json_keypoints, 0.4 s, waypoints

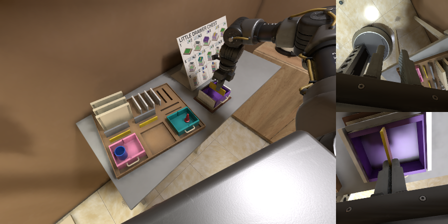R 529 -514 96, -1 0 -100, 27 -96 0, 3. L 400 385 347, 0 0 -100, 87 -50 0, 26. Base. Camera 118 -32 642, 55 -26 -79, -42 -91 0
{"right": {"points": [530.0, -513.6, 215.7, 526.3, -502.9, 95.7, 532.5, -524.8, 95.7]}, "left": {"points": [399.7, 385.0, 467.2, 419.7, 373.3, 347.3, 380.0, 396.2, 347.2]}, "base": [0.0, 0.0, 0.000]}

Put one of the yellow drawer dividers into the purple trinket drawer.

{"right": {"points": [529.7, -514.7, 205.9, 526.7, -504.2, 86.0, 532.3, -523.7, 85.9]}, "left": {"points": [399.7, 385.3, 467.1, 419.7, 373.5, 347.2, 380.0, 396.4, 347.1]}}
